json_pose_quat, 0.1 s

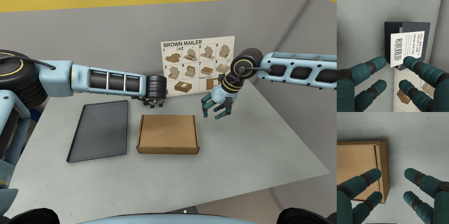R 453 -174 1016, 1 18 -98, -5 -98 -18, 30, tips 18 -23 131, 19 23 131, -19 23 131, -19 -23 131. L 563 62 990, 61 12 -79, 77 16 62, 21, tips 19 21 130, 19 -16 130, -19 -17 130, -19 17 130. Base. Head 0 52. Camera 129 -1 1434, 61 0 -79, 0 -100 0
{"right": {"position": [0.453, -0.174, 1.016], "rotation": [0.089, -0.996, 0.023, -0.002], "gripper": 0.030, "thumb": [0.018, -0.023, 0.131], "index": [0.019, 0.023, 0.131], "middle": [-0.019, 0.023, 0.131], "ring": [-0.019, -0.023, 0.131]}, "left": {"position": [0.563, 0.062, 0.990], "rotation": [0.209, 0.598, 0.732, 0.250], "gripper": 0.021, "thumb": [0.019, 0.021, 0.130], "index": [0.019, -0.016, 0.130], "middle": [-0.019, -0.017, 0.130], "ring": [-0.019, 0.017, 0.130]}, "base": [0.000, 0.000, 0.000], "head": [-0.001, 0.909]}

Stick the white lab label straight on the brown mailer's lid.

{"right": {"position": [0.453, -0.175, 1.016], "index": [0.019, 0.022, 0.131]}, "left": {"rotation": [0.209, 0.599, 0.732, 0.250], "gripper": 0.027, "thumb": [0.019, 0.021, 0.131], "index": [0.019, -0.021, 0.131], "middle": [-0.019, -0.022, 0.131], "ring": [-0.019, 0.021, 0.132]}}
